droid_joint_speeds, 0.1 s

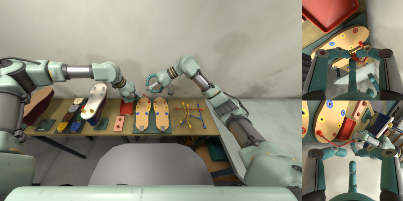R joints 61 22 -46 90 120 -94 -8, 538 21 186, -3 78 -63, 2 63 77, 30, tips 0 -23 133, 20 11 132, -20 11 132. L joints 97 38 -107 106 107 -60 -92, 526 91 120, 18 -38 -91, 98 11 14, 12, tips 0 17 132, 11 -6 132, -11 -7 132. Torso joints 369. Base. Head 0 49. Camera 105 1 580, 66 0 -75, 0 -100 0

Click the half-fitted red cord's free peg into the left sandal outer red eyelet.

[0.00, 0.00, 0.00, 0.00, 0.00, 0.00, 0.00, 0.79, 0.000, 0.000, 0.000, 0.000, 0.000, 0.000, 0.000, 0.000, 0.000, -0.26, 0.21, 0.20, -0.07, 0.35, 0.50, -1.11, 1.00, 0.000, 0.000, 0.000, 0.000, 0.000, 0.000, 0.000, 0.000, 0.000, 0.002, 0.000, 0.000, 0.00, 0.00, 0.00]
